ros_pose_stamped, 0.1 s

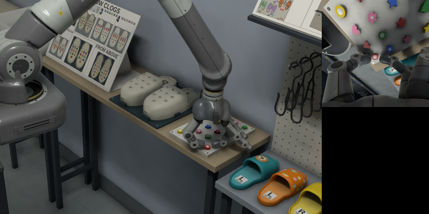R 564 -202 9, 0 0 -100, 89 -45 0, 20, tips 0 -23 158, 30 122 159, 0 20 160, -30 122 159. Camera -350 -1234 941, 50 71 -50, 83 -56 4
pose: {position: {x: 0.5645, y: -0.2021, z: 0.0094}, orientation: {x: -0.852, y: -0.523, z: 0.001, w: 0.000}}
gripper: {position: 0.0201}
thumb: {thumb_x: 0.0000, thumb_y: -0.0230, thumb_z: 0.1583}
index: {index_x: 0.0303, index_y: 0.1223, index_z: 0.1592}
middle: {middle_x: 0.0000, middle_y: 0.0204, middle_z: 0.1600}
ring: {ring_x: -0.0303, ring_y: 0.1223, ring_z: 0.1592}

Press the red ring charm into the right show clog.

pose: {position: {x: 0.5643, y: -0.2021, z: 0.0080}, orientation: {x: -0.852, y: -0.523, z: 0.000, w: -0.001}}
gripper: {position: 0.0203}
thumb: {thumb_x: 0.0000, thumb_y: -0.0231, thumb_z: 0.1574}
index: {index_x: 0.0303, index_y: 0.1257, index_z: 0.1559}
middle: {middle_x: 0.0000, middle_y: 0.0202, middle_z: 0.1602}
ring: {ring_x: -0.0303, ring_y: 0.1257, ring_z: 0.1559}
